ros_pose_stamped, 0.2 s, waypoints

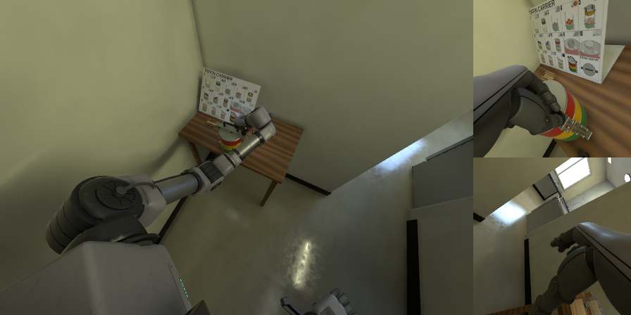R 363 -266 156, 25 -40 -88, 96 2 27, 96, tips 15 -12 123, 26 105 124, 5 106 125, -16 106 122, -40 102 103. L 554 492 209, 1 0 -100, 2 -100 0, 5, tips 15 -36 125, 21 -55 124, 5 -56 124, -11 -40 66, -27 -38 59. Base. Head 55 60. Camera 198 55 884, 28 41 -87, 82 -57 0
right_pose: {position: {x: 0.3630, y: -0.2662, z: 0.1559}, orientation: {x: 0.699, y: 0.671, z: -0.049, w: 0.241}}
right_gripper: {position: 0.0960}
right_thumb: {thumb_x: 0.0150, thumb_y: -0.0121, thumb_z: 0.1231}
right_index: {index_x: 0.0259, index_y: 0.1054, index_z: 0.1244}
right_middle: {middle_x: 0.0050, middle_y: 0.1063, middle_z: 0.1253}
right_ring: {ring_x: -0.0161, ring_y: 0.1062, ring_z: 0.1217}
right_little: {little_x: -0.0397, little_y: 0.1020, little_z: 0.1032}
left_pose: {position: {x: 0.5542, y: 0.4920, z: 0.2095}, orientation: {x: 1.000, y: 0.011, z: 0.005, w: 0.001}}
left_gripper: {position: 0.0048}
left_thumb: {thumb_x: 0.0152, thumb_y: -0.0359, thumb_z: 0.1249}
left_index: {index_x: 0.0212, index_y: -0.0551, index_z: 0.1244}
left_middle: {middle_x: 0.0050, middle_y: -0.0564, middle_z: 0.1243}
left_ring: {ring_x: -0.0113, ring_y: -0.0403, ring_z: 0.0661}
left_little: {little_x: -0.0271, little_y: -0.0378, little_z: 0.0595}
base: {forward: 0.0000, left: 0.0000, turn_left: 0.000}
head: {pan: 0.967, tilt: 1.049}

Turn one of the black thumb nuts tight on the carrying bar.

right_pose: {position: {x: 0.3617, y: -0.2669, z: 0.1562}, orientation: {x: 0.699, y: 0.671, z: -0.049, w: 0.241}}
right_thumb: {thumb_x: 0.0150, thumb_y: -0.0120, thumb_z: 0.1231}
left_pose: {position: {x: 0.5499, y: 0.4890, z: 0.2034}, orientation: {x: 0.888, y: -0.459, z: 0.003, w: 0.004}}
left_gripper: {position: 0.0071}
left_thumb: {thumb_x: 0.0154, thumb_y: -0.0364, thumb_z: 0.1248}
left_index: {index_x: 0.0211, index_y: -0.0589, index_z: 0.1253}
left_middle: {middle_x: 0.0050, middle_y: -0.0586, middle_z: 0.1263}
left_ring: {ring_x: -0.0114, ring_y: -0.0403, ring_z: 0.0662}
left_little: {little_x: -0.0271, little_y: -0.0378, little_z: 0.0596}
base: {forward: 0.0005, left: 0.0002, turn_left: 0.000}
